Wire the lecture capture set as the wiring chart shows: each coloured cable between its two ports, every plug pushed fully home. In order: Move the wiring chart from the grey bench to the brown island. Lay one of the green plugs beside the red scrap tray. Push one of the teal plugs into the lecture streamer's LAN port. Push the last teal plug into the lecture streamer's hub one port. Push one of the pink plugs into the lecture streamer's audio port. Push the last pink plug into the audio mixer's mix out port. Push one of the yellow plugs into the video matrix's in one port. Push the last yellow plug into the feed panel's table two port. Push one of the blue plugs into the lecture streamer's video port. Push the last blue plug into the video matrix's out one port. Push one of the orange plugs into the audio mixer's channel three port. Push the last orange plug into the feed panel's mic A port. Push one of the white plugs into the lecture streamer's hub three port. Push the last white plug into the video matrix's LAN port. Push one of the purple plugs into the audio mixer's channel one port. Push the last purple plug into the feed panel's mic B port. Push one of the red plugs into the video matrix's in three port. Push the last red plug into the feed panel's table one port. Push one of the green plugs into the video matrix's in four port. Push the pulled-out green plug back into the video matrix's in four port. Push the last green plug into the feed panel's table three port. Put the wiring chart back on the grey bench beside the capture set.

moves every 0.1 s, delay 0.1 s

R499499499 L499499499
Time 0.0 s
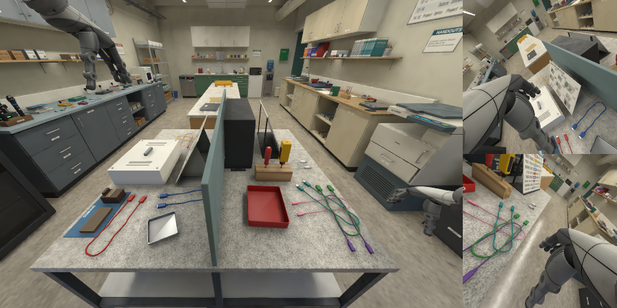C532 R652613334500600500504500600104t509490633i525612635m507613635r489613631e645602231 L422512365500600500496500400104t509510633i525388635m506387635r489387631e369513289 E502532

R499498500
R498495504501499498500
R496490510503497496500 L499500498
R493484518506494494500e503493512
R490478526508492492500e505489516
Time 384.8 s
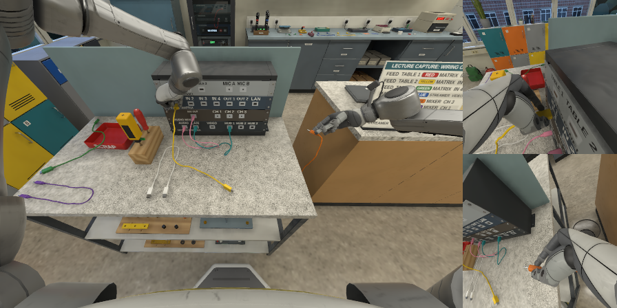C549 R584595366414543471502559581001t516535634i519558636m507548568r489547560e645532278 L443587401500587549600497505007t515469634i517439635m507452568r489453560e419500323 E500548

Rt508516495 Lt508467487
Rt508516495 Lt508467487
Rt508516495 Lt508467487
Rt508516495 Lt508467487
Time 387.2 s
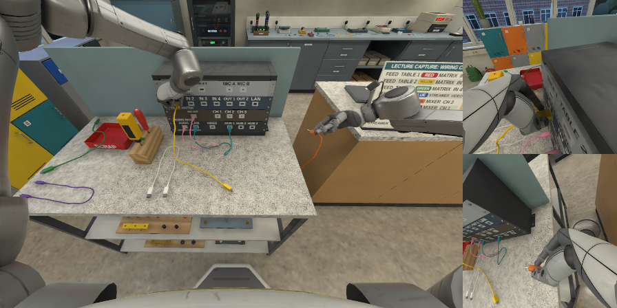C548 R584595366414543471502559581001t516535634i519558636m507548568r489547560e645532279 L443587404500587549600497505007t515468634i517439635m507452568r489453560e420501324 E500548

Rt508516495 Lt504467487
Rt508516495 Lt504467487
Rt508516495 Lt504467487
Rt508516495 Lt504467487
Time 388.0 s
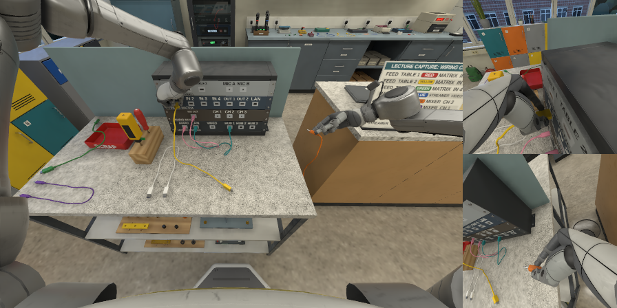C548 R584595366414543471502559581001t516535634i519558636m507548568r489547560e645532279 L443587404500587549600497505007t515468634i517439635m507452568r489453560e420501324 E500548

Rt508516495 Lt504467487
Rt508516495 Lt504467487
Rt508516495 Lt504467487
Rt508516495 Lt504467487
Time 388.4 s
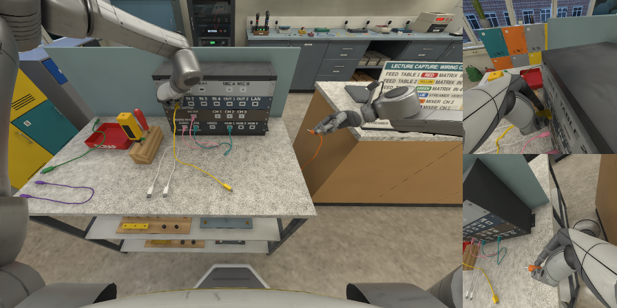C548 R584595366414543471502559581001t516535634i519558636m507548568r489547560e645532279 L443587404500587549600497505007t515468634i517439635m507452568r489453560e420501324 E500548

Rt508516495 Lt504467487
Rt508516495 Lt504467487
Rt508516495 Lt504467487
Rt508516495 Lt504467487
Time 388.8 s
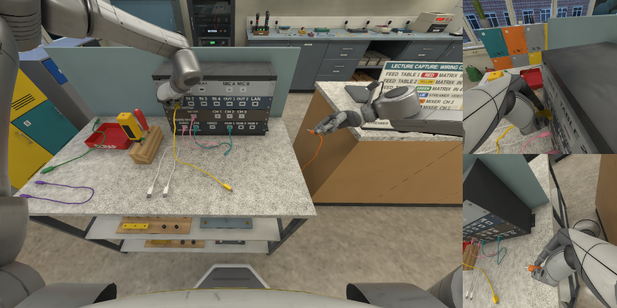C548 R584595366414543471502559581001t516535634i519558636m507548568r489547560e645532279 L443587404500587549600497505007t515468634i517439635m507452568r489453560e420501324 E500548

Rt508516495 Lt504467487
Rt508516495 Lt504467487
Rt508516495 Lt504467487
Rt508516495 Lt504467487
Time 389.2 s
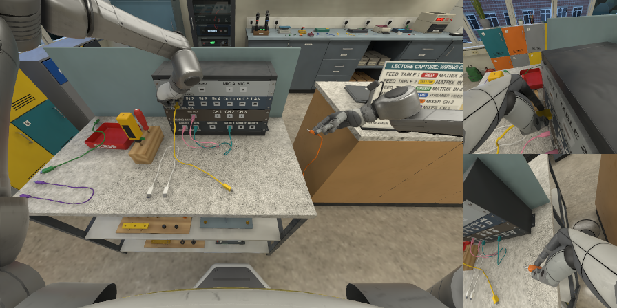C548 R584595366414543471502559581001t516535634i519558636m507548568r489547560e645532279 L443587404500587549600497505007t515468634i517439635m507452568r489453560e420501324 E500548

Rt508516495 Lt504467487
Rt508516495 Lt504467487
Rt508516495 Lt504467487
Rt508516495 Lt504467487
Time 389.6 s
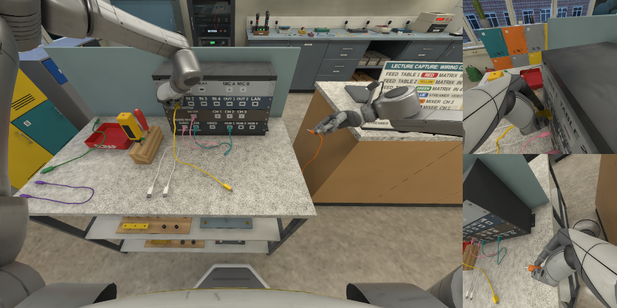C548 R584595366414543471502559581001t516535634i519558636m507548568r489547560e645532279 L443587404500587549600497505007t515468634i517439635m507452568r489453560e420501324 E500548

Rt508516495 Lt504467487
Rt508516495 Lt504467487
Rt508516495 Lt504467487
Rt508516495 Lt504467487
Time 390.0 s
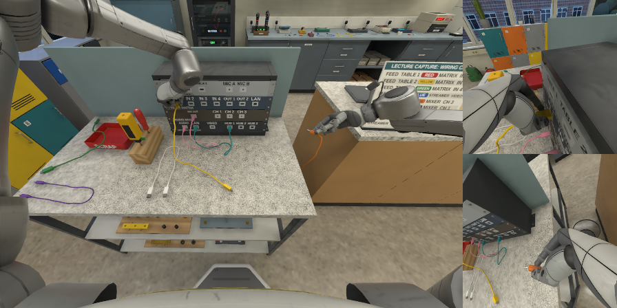C548 R584595366414543471502559581001t516535634i519558636m507548568r489547560e645532279 L443587404500587549600497505007t515468634i517439635m507452568r489453560e420501324 E500548

Rt508516495 Lt504467487
Rt508516495 Lt504467487
Rt508516495 Lt504467487
Rt508516495 Lt504467487
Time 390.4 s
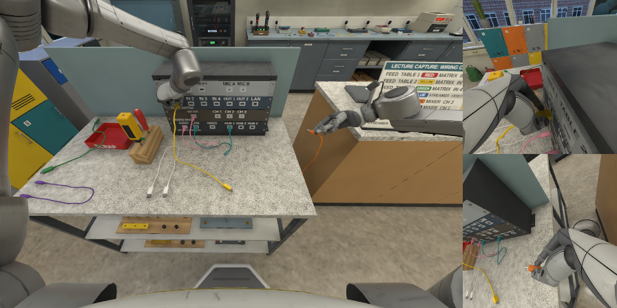C548 R584595366414543471502559581001t516535634i519558636m507548568r489547560e645532279 L443587404500587549600497505007t515468634i517439635m507452568r489453560e420501324 E500548

Rt508516495 Lt504467487
Rt508516495 Lt504467487
Rt508516495 Lt504467487
Rt508516495 Lt504467487
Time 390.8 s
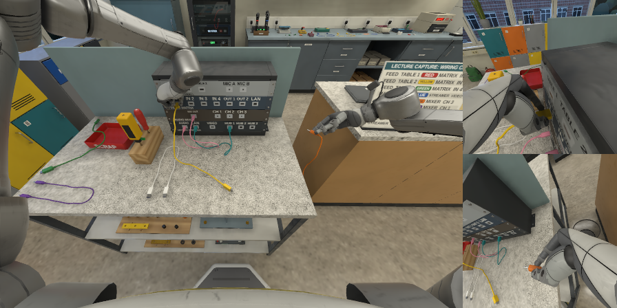C548 R584595366414543471502559581001t516535634i519558636m507548568r489547560e645532279 L443587404500587549600497505007t515468634i517439635m507452568r489453560e420501324 E500548

Rt508516495 Lt504467487
Rt508516495 Lt504467487
Rt508516495 Lt504467487
Rt508516495 Lt504467487
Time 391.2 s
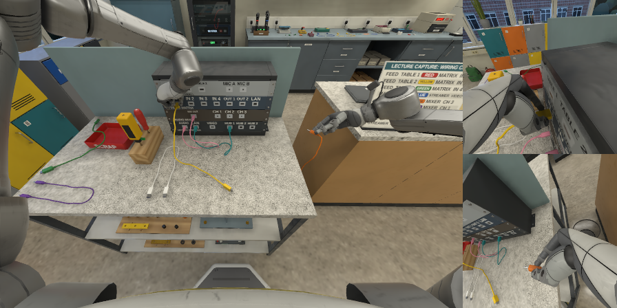C548 R584595366414543471502559581001t516535634i519558636m507548568r489547560e645532279 L443587404500587549600497505007t515468634i517439635m507452568r489453560e420501324 E500548

Rt508516495 Lt504467487
Rt508516495 Lt504467487
Rt508516495 Lt504467487
Rt508516495 Lt504467487
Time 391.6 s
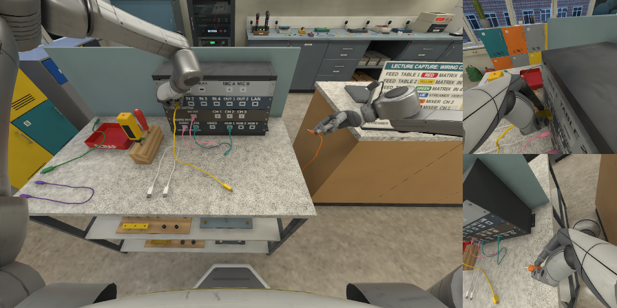C548 R584595366414543471502559581001t516535634i519558636m507548568r489547560e645532279 L443587404500587549600497505007t515468634i517439635m507452568r489453560e420501324 E500548

Rt508516495 Lt504467487
Rt508516495 Lt504467487
Rt508516495 Lt504467487
Rt508516495 Lt503467487
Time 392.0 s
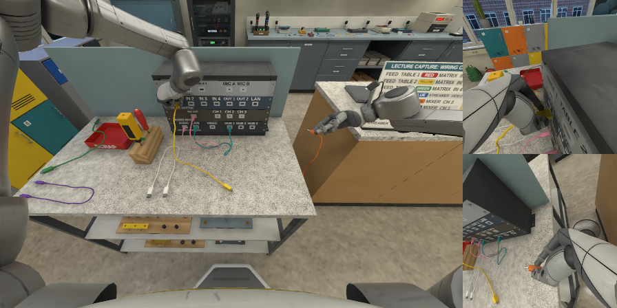C548 R584595366414543471502559581001t516535634i519558636m507548568r489547560e645532279 L443587404500587549600497505007t515468634i517439635m507452568r489453560e420501324 E500548

Rt508516495 Lt503467487
Rt508516495 Lt503467487
Rt508516495 Lt503467487
Rt508516495 Lt503467487
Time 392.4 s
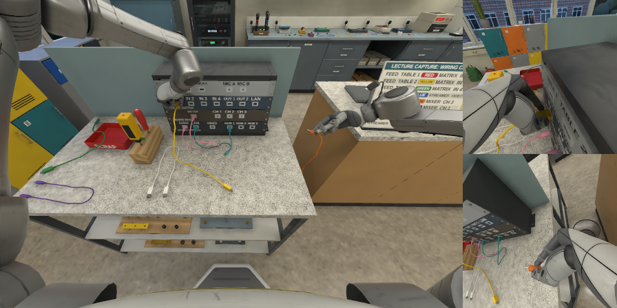C548 R584595366414543471502559581001t516535634i519558636m507548568r489547560e645532279 L443587404500587549600497505007t515468634i517439635m507452568r489453560e420501324 E500548

Rt508516495 Lt503467487
Rt508516495 Lt503467487
Rt508516495 Lt503467487
Rt508516495 Lt503467487
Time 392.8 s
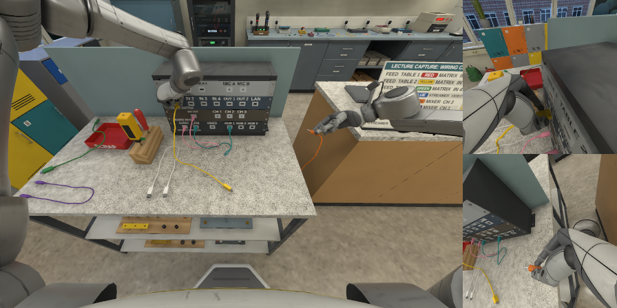C548 R584595366414543471502559581001t516535634i519558636m507548568r489547560e645532279 L443587404500587549600497505007t515468634i517439635m507452568r489453560e420501324 E500548

Rt508516495 Lt503467487
Rt508516495 Lt503467487
Rt508516495 Lt503467487
Rt508516495 Lt503467487
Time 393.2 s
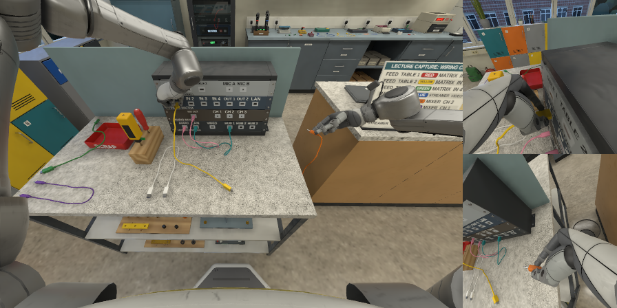C548 R584595366414543471502559581001t516535634i519558636m507548568r489547560e645532279 L443587404500587549600497505007t515468634i517439635m507452568r489453560e420501324 E500548

Rt508516495 Lt503467487
Rt508516495 Lt503467487
Rt508516495 Lt503467487
Rt508516495 Lt503467487
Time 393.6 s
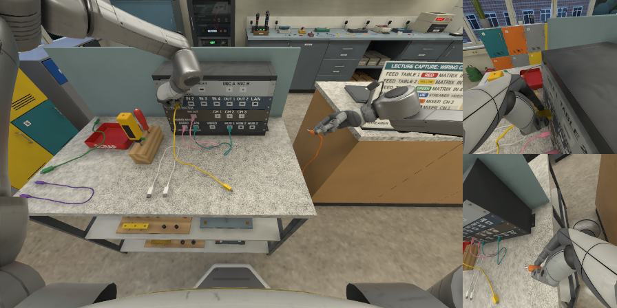C548 R584595366414543471502559581001t516535634i519558636m507548568r489547560e645532279 L443587404500587549600497505007t515468634i517439635m507452568r489453560e420501324 E500548

Rt508516495 Lt503467487
Rt508516495 Lt503467487
Rt508516495 Lt503467487
Rt508516495 Lt503467487
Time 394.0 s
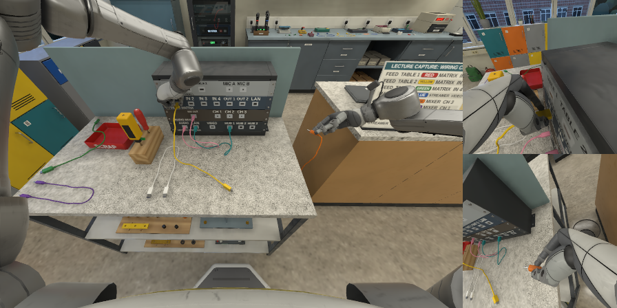C548 R584595366414543471502559581001t516535634i519558636m507548568r489547560e645532279 L443587404500587549600497505007t515468634i517439635m507452568r489453560e420501324 E500548

Rt508516495 Lt503467487
Rt508516495 Lt503467487
Rt508516495 Lt503467487
Rt508516495 Lt503467487
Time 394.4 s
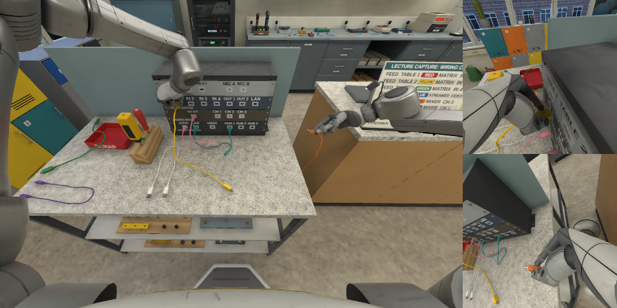C548 R584595366414543471502559581001t516535634i519558636m507548568r489547560e645532279 L443587404500587549600497505007t515468634i517439635m507452568r489453560e420501324 E500548

Rt508516495 Lt503467487
Rt508516495i502484494 Lt503467487
Rt508516495 Lt503467487
Rt508516495 Lt503467487
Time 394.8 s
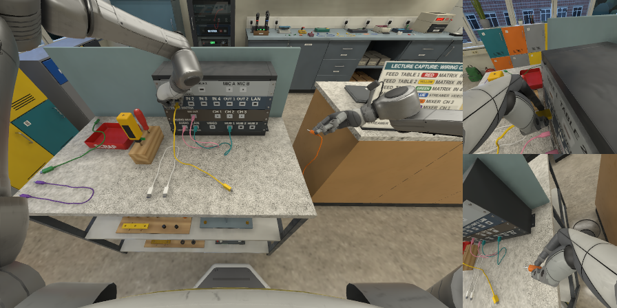C548 R584595366414543471502559581001t516536634i518558636m507548568r489547560e645532279 L443587404500587549600497505007t515468634i517439635m507452568r489453560e420501324 E500548

Rt507515495 Lt503467487
Rt507515495 Lt503467487
Rt507515495 Lt503467487
Rt507515496 Lt503467487
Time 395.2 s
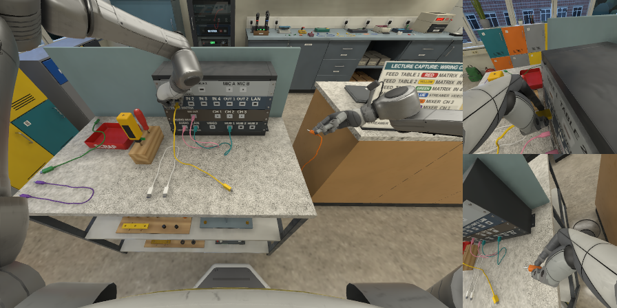C548 R584595366414543471502559581001t516536634i518558636m507548568r489547560e645532279 L443587404500587549600497505007t515468634i517439635m507452568r489453560e420501324 E500548

Rt507515496 Lt503467487
Rt507515496 Lt503467487
Rt507515495 Lt503467487
Rt507515495i502484493 Lt503467487
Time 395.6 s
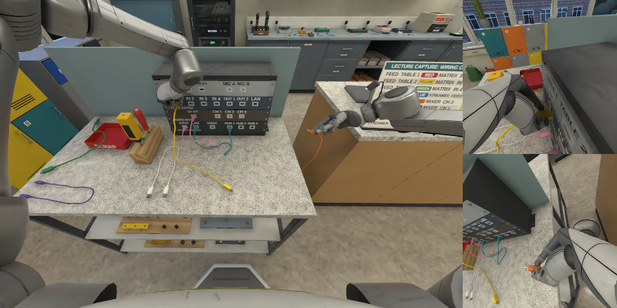C548 R584595366414543471502559581001t516535634i518558636m507548568r489547560e645532279 L443587404500587549600497505007t515468634i517439635m507452568r489453560e420501324 E500548

Rt507515495 Lt503467487
Rt507515496 Lt503467487
Rt508516496i503485494 Lt503467487
Rt508516496 Lt503467487
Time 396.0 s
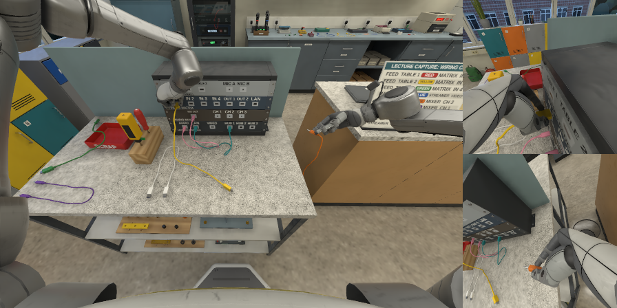C548 R584595366414543471502559581002t516535634i518558636m507548568r489547560e645532279 L443587404500587549600497505007t515468634i517439635m507452568r489453560e420501324 E500548

Rt508516495 Lt503467487
Rt508516495i502484493 Lt503467487
Rt507515495 Lt503467487
Rt508515495 Lt503467487
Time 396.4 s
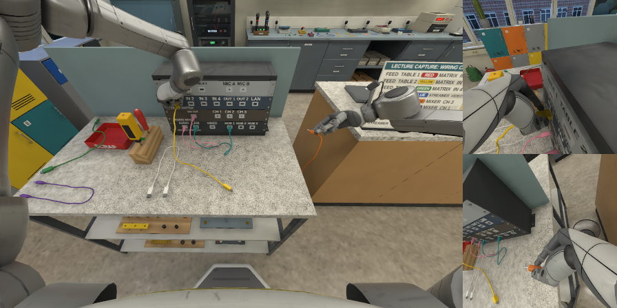C548 R584595366414543471502559581001t516536634i519558636m507548568r489547560e645532279 L443587404500587549600497505007t515468634i517439635m507452568r489453560e420501324 E500548

Rt507515496i502484494 Lt503467487
Rt507515496 Lt503467487
Rt507515496 Lt503467487
Rt508515496 Lt503467487
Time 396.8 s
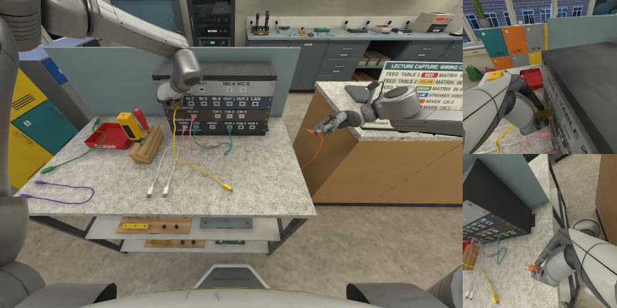C548 R584595366414543471502559581001t516535634i518558636m507548568r489547560e645532279 L443587404500587549600497505007t515468634i517439635m507452568r489453560e420501324 E500548

Rt508516496 Lt503467487
Rt508516496 Lt503467487
Rt507515495 Lt503467487
Rt507515495 Lt503467487
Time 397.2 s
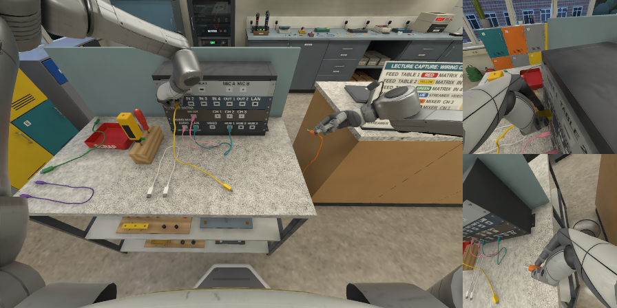C548 R584595366414543471502559581001t516536635i518558636m507548568r489547560e645532279 L443587404500587549600497505007t515468634i517439635m507452568r489453560e420501324 E500548

Rt507515495 Lt503467487
Rt507515495 Lt503467487
Rt507515496 Lt503467487
Rt507515496 Lt503467487
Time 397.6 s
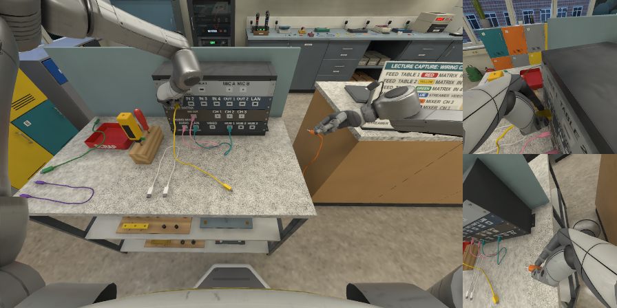C548 R584595366414543471502559581001t516535634i518558636m507548568r489547560e645532279 L443587404500587549600497505007t515468634i517439635m507452568r489453560e420501324 E500548

Rt507515496 Lt503467487
Rt507515495 Lt503467487
Rt507515495 Lt503467487
Rt507515495 Lt503467487
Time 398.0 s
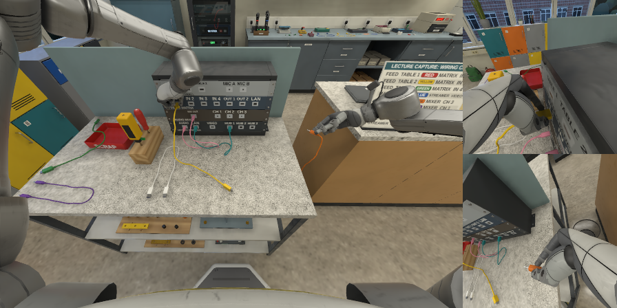C548 R584595366414543471502559581001t516535634i518558636m507548568r489547560e645532279 L443587404500587549600497505007t515468634i517439635m507452568r489453560e420501324 E500548

Rt507515496 Lt503467487
Rt507515496 Lt503467487
Rt507515496 Lt503467487
Rt507515496 Lt503467487
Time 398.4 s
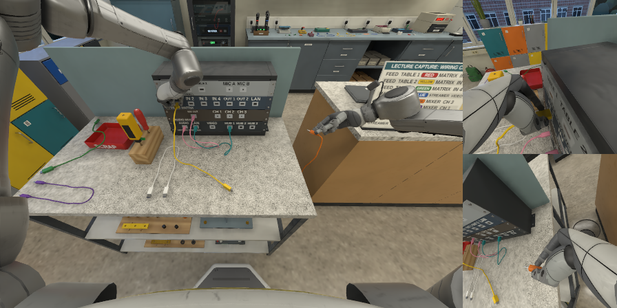C548 R584595366414543471502559581001t516535634i518558636m507548568r489547560e645532279 L443587404500587549600497505007t515468634i517439635m507452568r489453560e420501324 E500548

Rt507515496 Lt503467487
Rt507515495 Lt503467487
Rt507515495 Lt503467487
Rt507515495 Lt503467487
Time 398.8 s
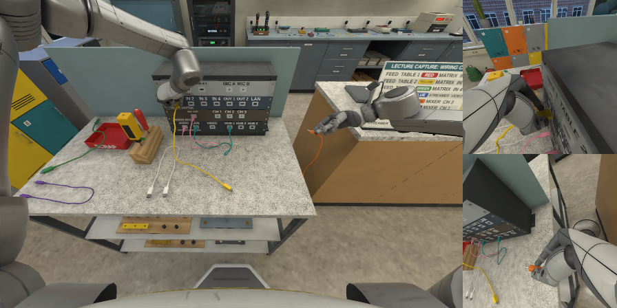C548 R584595366414543471502559581001t516535634i518558636m507548568r489547560e645532279 L443587404500587549600497505007t515468634i517439635m507452568r489453560e420501324 E500548

Rt507515496 Lt503467487
Rt507515496 Lt503467487
Rt507515496 Lt503467487
Rt507515496 Lt503467487
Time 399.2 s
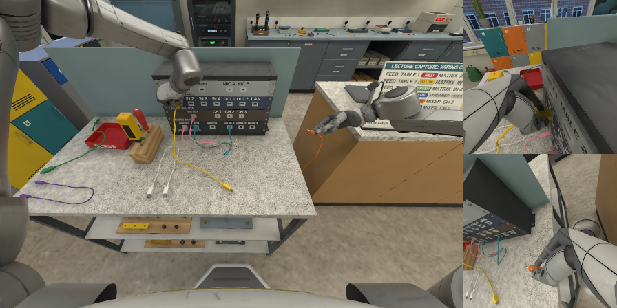C548 R584595366414543471502559581001t516535634i518558636m507548568r489547560e645532279 L443587404500587549600497505007t515468634i517439635m507452568r489453560e420501324 E500548

Rt507515495 Lt503467487
Rt507515495 Lt503467487
Rt507515496 Lt503467487
Rt506515496 Lt503467487
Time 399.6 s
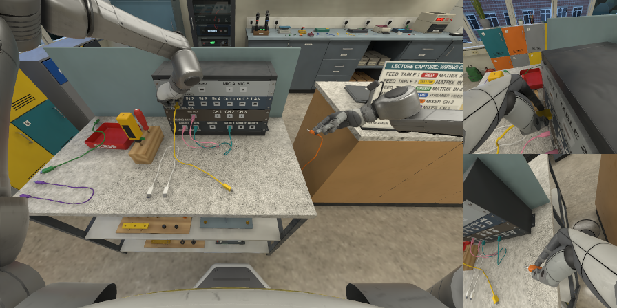C548 R584595366414543471502559581001t516535634i518558636m507548568r489547560e645532279 L443587404500587549600497505007t515468634i517439635m507452568r489453560e420501324 E500548

Rt506515496 Lt503467487
Rt506515496 Lt503467487
Rt506515496 Lt503467487
Rt506515496 Lt503467487
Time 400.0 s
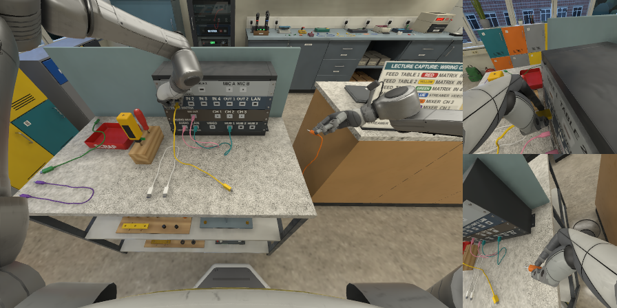C548 R584595366414543471502559581001t516535634i518558636m507548568r489547560e645532279 L443587404500587549600497505007t515468634i517439635m507452568r489453560e420501324 E500548

Rt506515495 Lt503467487
Rt506515495i503483493 Lt503467487
Rt506515495 Lt503467487
Rt506515496 Lt503467487
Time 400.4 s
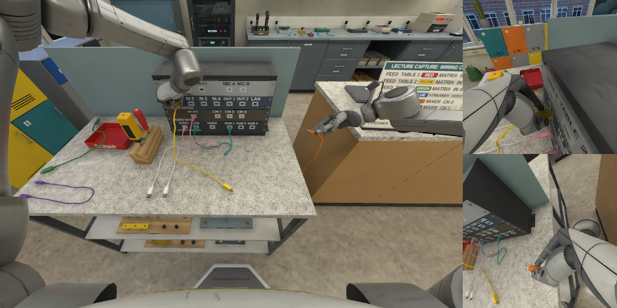C548 R584595366414543471502559581002t516535634i518558636m507548568r489547560e645532279 L443587404500587549600497505007t515468634i517439635m507452568r489453560e420501324 E500548

Rt506515496 Lt503467487
Rt506515496 Lt503467487
Rt506516496 Lt503467487
Rt506516496 Lt503467487
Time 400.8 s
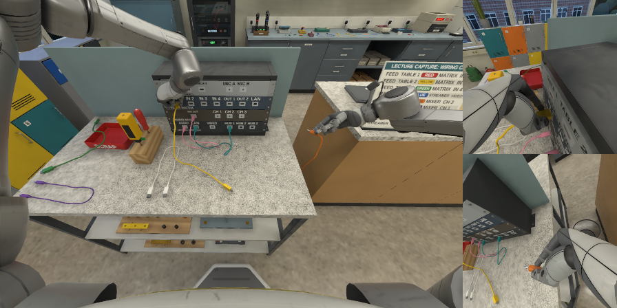C548 R584595366414543471502559581002t516535635i518557636m507548568r489547560e645532279 L443587404500587549600497505007t515468634i517439635m507452568r489453560e420501324 E500548

Rt506516495 Lt503467487
Rt506516495 Lt502478493i504521491
Rt506516495 L499499501t500495499i501505499
Rt506515495 L499499500t500501500i500499500
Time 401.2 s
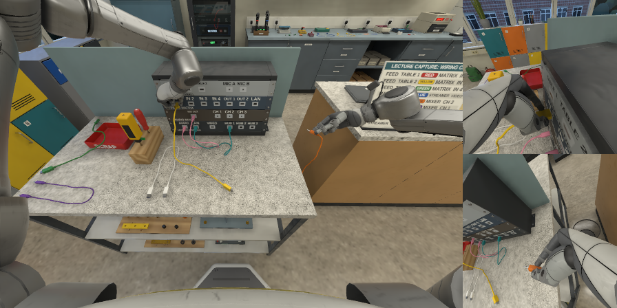C548 R584595366414543471502559581002t516535635i518558636m507548568r489547560e645532279 L443587403500587549600497505008t515469634i518438636m507452568r489453560e420501324 E500548

Rt506515495
Rt506515495 L498495497t500501499i500500499
Rt506515496 L495481486500502500500t500501500
Rt506515496 L489468474501505500500t499503500i499497500
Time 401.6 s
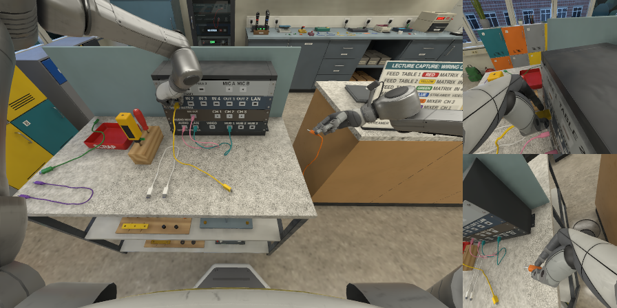C549 R584596366414542471502559581002t516535634i518557636m507548568r489547560e645532278 L442586402500587549600497505010t515471634i517437635m507452568r489453560e419501323 E500548

Rt506516496 L477461462503512500500t499505500i499490500m500502503r500502504e463466463
Rt506516496i503484494 L465463456504518500500i499489500m500503505r500501506
Rt506516496 L456471453504522500500t500501500m500501508r500501506e427486440
Rt506516495 L449479453505522500500t500499500r500501506e416507432
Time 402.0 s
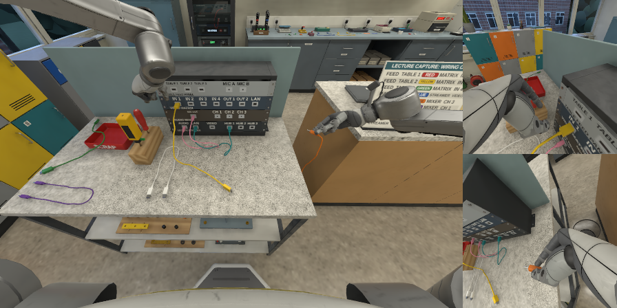C548 R583595366414542471502559581002t516535635i518558636m507548568r489547560e645532278 L430570385512584552598498481019t514475634i516426635m507454573r489455566e394487302 E500548

Rt506515495i502483493 L446485455505522499500t500498500m500500504r500502505
Rt506515496 L445488456504522499500m499500502
Rt506515495i503484493 L444491456504522499500m499500502
Rt506516495 L445492457505522498500m500500502
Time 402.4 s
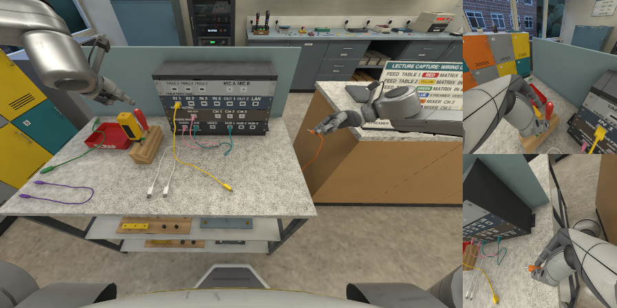C549 R584595366414543471502559581002t516535635i518557636m507548568r489547560e646532278 L411565370528581551589499454018t515473634i516425635m507454577r489457571e369495276 E500548

Rt507516495 L447494460505521497500m500500502
Rt506516495i502484493 L450495464504518498500m500499502
Rt506515496 L456496470503512498500
Rt506515496 L466496476501507499500
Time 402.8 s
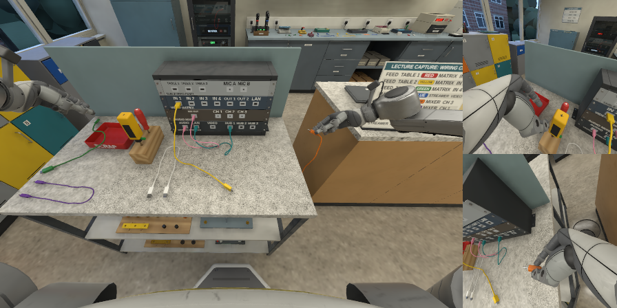C548 R584595366414543471502559581001t516535634i519557636m507548568r489547560e646532279 L391562355543577546573500431018t515473634i516425635m507454579r489457571e350524238 E500548

Rt506515495 L483497487
Rt506516495 L495498495500501500500
Rt507516495
Rt507516495
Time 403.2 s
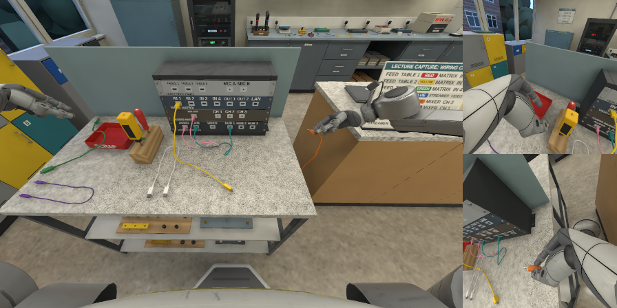C548 R584595366414543471502559581002t516535634i519557636m507548568r489547560e646532279 L384561350546577545570500428018t515473634i516425635m507453580r489457571e349534227 E500548

Rt507516495
Rt507516495
Rt507516496 L501499498
Rt507516496
